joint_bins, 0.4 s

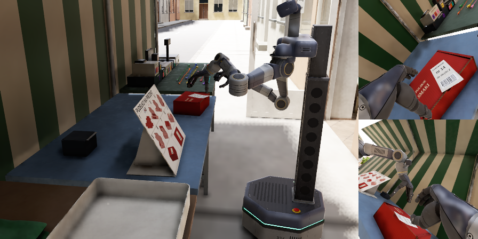R joints 35 -1 -26 114 89 -60 -69, 452 -49 955, 53 72 -45, 28 35 89, 33, tips 15 22 124, 21 71 126, 4 70 126, -12 71 122, -28 78 109. L joints 46 80 -78 107 50 -70 42, 547 124 951, 21 0 -98, -93 32 -20, 96, tips 15 11 123, 21 -105 124, 4 -106 126, -12 -104 122, -28 -101 104. Torso joints 491. Base. Camera 87 2020 1398, 28 -91 -31, -96 -29 -1

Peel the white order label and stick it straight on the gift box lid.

104 105 95 118 80 212 117 60 128 132 127 128 124 127 128 126 127 128 127 128 128 125 128 172 80 77 155 33 176 139 255 128 128 128 128 128 128 128 128 128 128 127 128 128 127 128 127 128 128 128
